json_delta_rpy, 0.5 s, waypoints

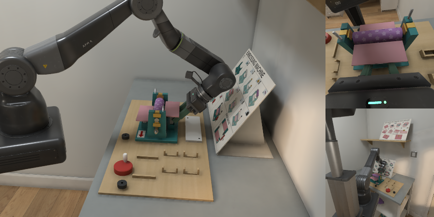R 576 -25 67, -63 28 -72, 41 91 0, 39. Base. Camera 153 -971 600, 33 84 -44, 94 -35 3

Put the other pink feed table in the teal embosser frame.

{"arm": {"position": {"x": -0.5, "y": 0.4, "z": -11.0}, "rotation": {"roll": -0.1, "pitch": -0.3, "yaw": -0.2}, "grip": 0.64}, "base": {"forward": 0.0, "left": -0.1, "turn_left": 0.0}}
